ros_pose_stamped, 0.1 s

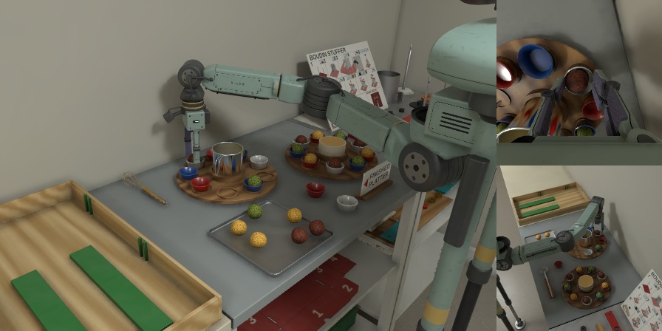R 868 151 875, 0 0 -100, 89 -46 0, 47. Base. Camera -85 892 1445, 62 -64 -45, -71 -71 2
pose: {position: {x: 0.8685, y: 0.1505, z: 0.8746}, orientation: {x: 0.856, y: 0.517, z: -0.001, w: 0.000}}
gripper: {position: 0.0475}
base: {forward: 0.0000, left: 0.0000, turn_left: 0.000}

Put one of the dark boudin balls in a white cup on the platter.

pose: {position: {x: 0.8684, y: 0.1506, z: 0.8756}, orientation: {x: 0.856, y: 0.517, z: 0.000, w: 0.000}}
base: {forward: -0.0001, left: 0.0002, turn_left: 0.000}
